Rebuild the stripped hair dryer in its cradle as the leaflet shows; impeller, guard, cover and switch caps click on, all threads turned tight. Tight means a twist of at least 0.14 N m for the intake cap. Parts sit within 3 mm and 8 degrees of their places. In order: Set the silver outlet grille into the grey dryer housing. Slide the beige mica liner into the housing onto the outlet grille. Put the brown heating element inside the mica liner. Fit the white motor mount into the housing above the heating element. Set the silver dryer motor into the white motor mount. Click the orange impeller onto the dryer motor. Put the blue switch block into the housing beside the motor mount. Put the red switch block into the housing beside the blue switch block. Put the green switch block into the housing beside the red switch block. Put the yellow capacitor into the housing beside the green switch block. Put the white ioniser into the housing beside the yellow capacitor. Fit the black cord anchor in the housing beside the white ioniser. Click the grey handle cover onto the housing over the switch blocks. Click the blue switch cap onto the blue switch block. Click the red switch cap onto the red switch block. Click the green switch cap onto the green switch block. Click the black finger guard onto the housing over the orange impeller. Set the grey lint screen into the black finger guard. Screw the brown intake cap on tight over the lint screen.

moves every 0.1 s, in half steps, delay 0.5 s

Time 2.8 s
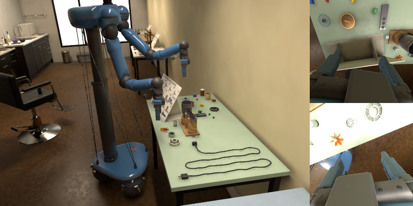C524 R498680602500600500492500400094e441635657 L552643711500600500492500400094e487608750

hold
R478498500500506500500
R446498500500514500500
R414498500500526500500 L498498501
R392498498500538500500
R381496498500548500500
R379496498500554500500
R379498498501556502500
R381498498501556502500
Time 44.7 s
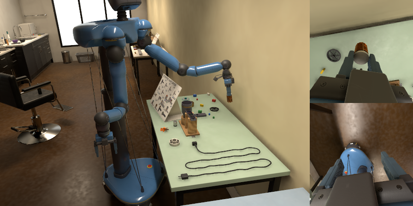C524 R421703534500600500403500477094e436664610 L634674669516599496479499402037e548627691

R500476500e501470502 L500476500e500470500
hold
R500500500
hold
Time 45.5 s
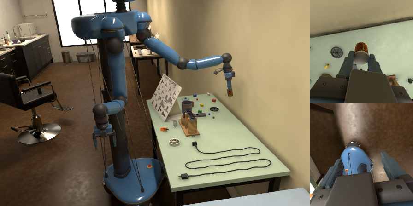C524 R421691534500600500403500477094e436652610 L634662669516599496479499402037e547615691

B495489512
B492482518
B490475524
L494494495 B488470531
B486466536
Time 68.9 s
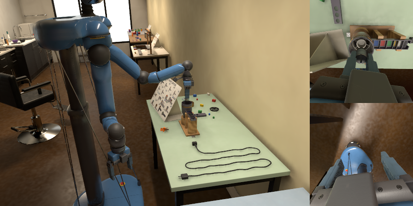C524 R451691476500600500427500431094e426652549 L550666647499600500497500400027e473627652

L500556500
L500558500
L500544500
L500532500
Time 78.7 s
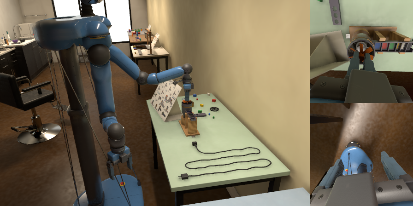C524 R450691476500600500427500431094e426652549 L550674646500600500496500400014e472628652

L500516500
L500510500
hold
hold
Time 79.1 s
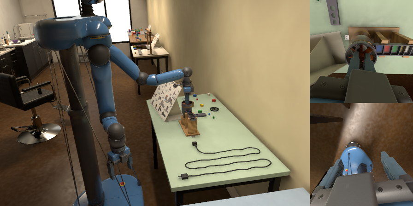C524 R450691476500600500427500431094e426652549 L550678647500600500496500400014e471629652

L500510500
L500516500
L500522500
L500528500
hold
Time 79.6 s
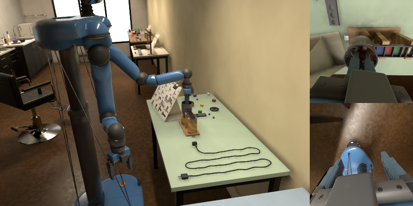C524 R450691476500600500427500431094e426652549 L550680647500600500496500400014e471629652

hold
L498518502
L498510502
L498502500
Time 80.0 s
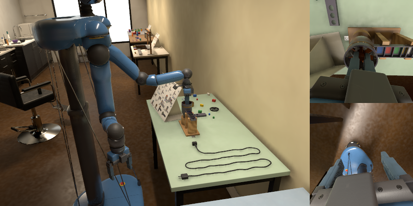C524 R450691476500600500427500431094e426652549 L550680646501600501496501400014e471628652

L498496500
L498494500
hold
hold
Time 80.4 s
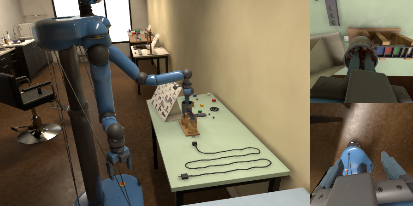C524 R450691476500600500427500431094e426652549 L550681646501600500496501400014e471629652

hold
hold
hold
L500498500
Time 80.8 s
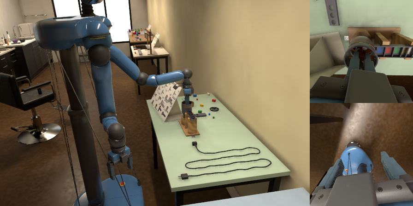C524 R451691476500600500427500431094e426652549 L550680647500600500496500400014e471629652

hold
hold
hold
L500502500
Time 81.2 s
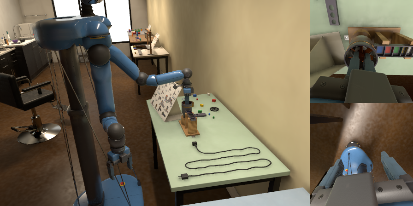C524 R450691476500600500427500431094e426652549 L550680647500600500496500400014e471629652

L500506502500500500510
hold
L498500500
hold
hold
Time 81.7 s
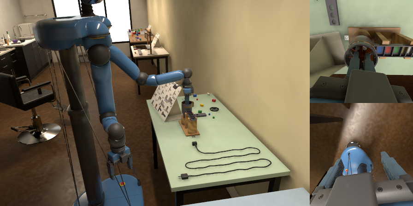C524 R450691476500600500427500431094e426652549 L550680647500600500496500400014e471629652

hold
hold
L500500500
hold
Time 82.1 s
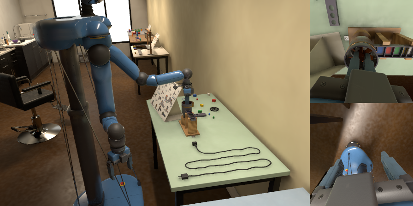C524 R450691476500600500427500431094e426652549 L550680647500600500496500400024e471629652

hold
L500476500
L503454506500506500524
L514458524500520498500
L523472543499538496500
L529480558497554496500
L530488566497566496500
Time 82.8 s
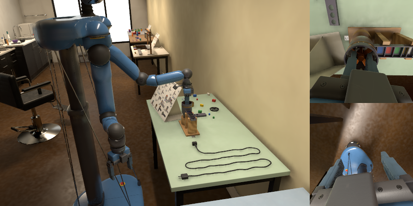C524 R450691476500600500427500431094e426652549 L550679647500600500496500400024e471629652

L527492567497572494500
L520494564497574494500
L513496561497574494500
L507498560497572494500
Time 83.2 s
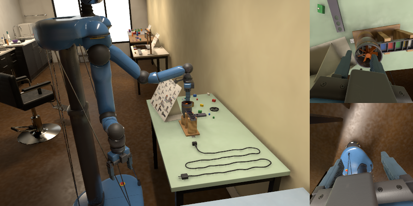C524 R450691476500600500427500431094e426652549 L555671655502600499469500405048e475626656

L501500561495572497500
L494504564496572499500
L482508568496572499500
L472510567494570499500
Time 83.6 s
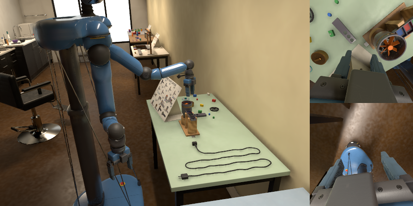C524 R450691476500600500427500431094e426652549 L560670669504600494423500436048e478621664

L469512559496556499500
L471512549498540498500
L482508527498522500500
hold
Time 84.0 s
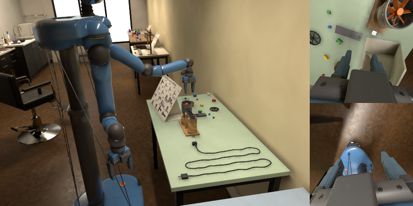C524 R450691476500600500427500431094e426652549 L558671684501599489401500486048e480618672

hold
hold
hold
hold
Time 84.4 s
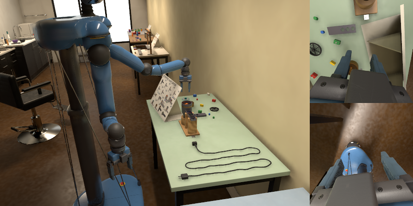C524 R450691476500600500427500431094e426652549 L552674694498599486402500518048e478618678

B501502497
B504510490
B509520480
B514530469
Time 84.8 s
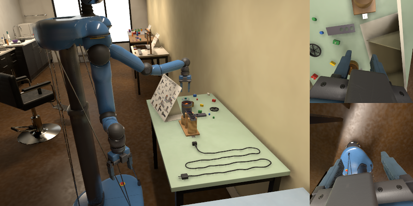C524 R450691476500600500427500431094e426652549 L553674694498599486402500518048e478618678

B519538459
B523546451
B526551446
B528554441
B529556438
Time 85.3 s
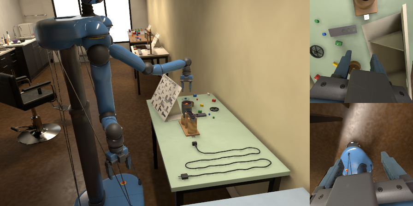C524 R446691479500600501424500435094e425652556 L558673692497599487403500522048e485618681

B529557438
B528555440
B527551444
B524547450
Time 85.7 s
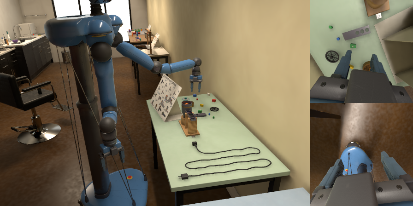C524 R435691496500600500415500447094e426652576 L579674690495599487407500537048e506618689

B520540457
B515532465
B511523476
B506512487
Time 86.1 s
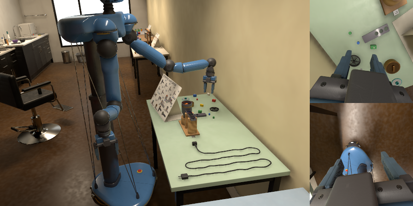C524 R425691517500600500407500464094e431652596 L603674680492599488416500554048e530618693

hold
hold
hold
hold
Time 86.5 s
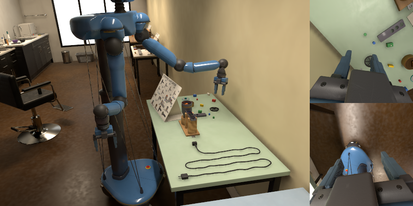C524 R422691531500600500403500475094e435652607 L617674673491599489423500563048e543618694

hold
hold
hold
hold
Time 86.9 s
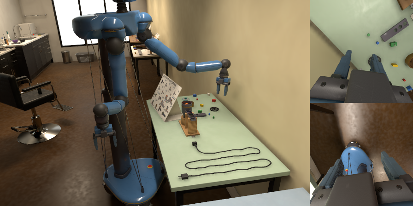C524 R421691533500600500403500477094e437652609 L619674670491599489424500565048e546618694

hold
L491510536500496500500
L484524575500490500500
L481532600500486500500
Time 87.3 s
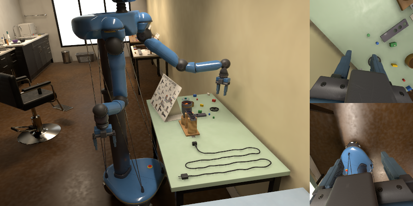C524 R421691533500600500403500477094e437652609 L619674670491599489424500565048e546618694

L481532610500482500500
L479532614500478500500
L478532613500476500500
L478532613500474500500
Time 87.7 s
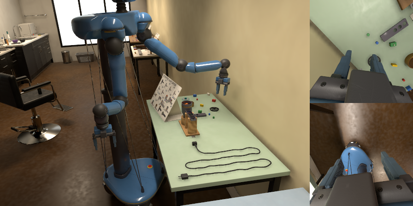C524 R421691533500600500403500477094e437652609 L617675675491599489422500563048e543622698

L478530613500474500500
L478530613501472502500
L477530614503470500500
L474528614502470499500
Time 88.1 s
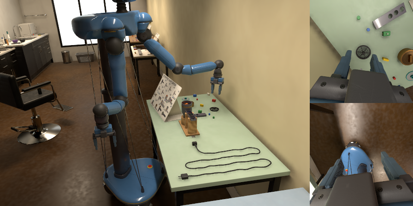C524 R421691533500600500403500477094e437652609 L613683700493599488414500551048e537630710

L473526612500472500500
L470526612500472500500
L466528610502472499500
L462528608503474500500
